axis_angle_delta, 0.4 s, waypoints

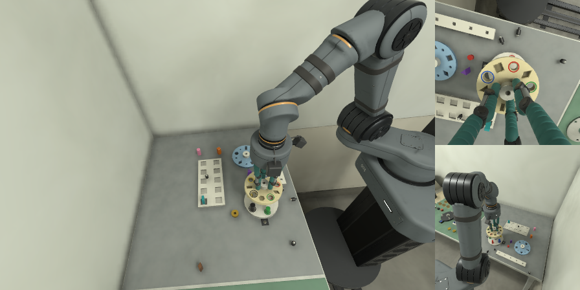R 484 3 138, 1 0 -100, -84 54 -1, 28. Base. Camera 597 338 711, 3 -67 -74, -100 5 -9

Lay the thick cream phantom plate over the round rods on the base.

position: -0.1 -0.1 -2.2; gripper: 1.8
base: 0.0 0.0 0.0
